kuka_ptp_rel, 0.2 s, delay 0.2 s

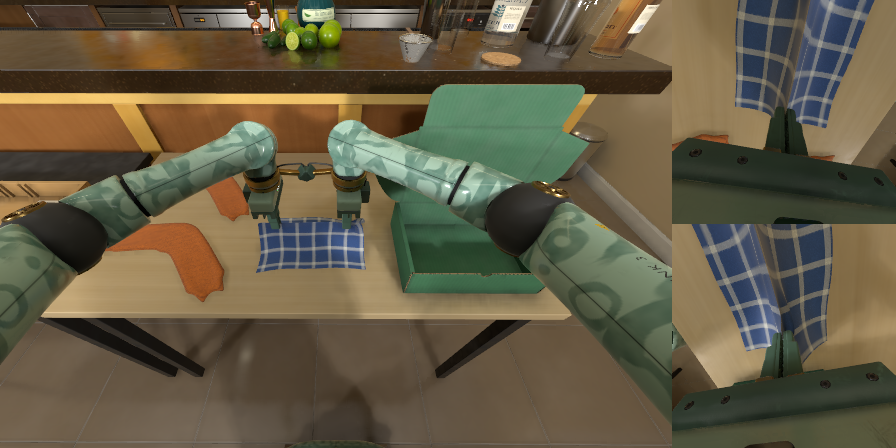R joints 85 5 -80 59 107 -109 -3, 585 -26 74, 0 0 -100, 100 1 0, 2. L joints 81 24 -74 74 107 -111 -6, 585 144 73, 1 -1 -100, -100 1 -1, 2. Torso joints 259. Base. Head 0 49. Camera 177 0 531, 66 0 -75, 0 -100 0

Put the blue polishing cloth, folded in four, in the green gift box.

R: PTP_REL {A1 3.44, A2 -1.51, A3 0.95, A4 -2.50, A5 3.86, A6 -3.65, A7 1.02}
R: GRIP(1.0)
L: PTP_REL {A1 3.76, A2 0.18, A3 0.05, A4 -0.93, A5 4.70, A6 -3.57, A7 1.21}
L: GRIP(1.4)
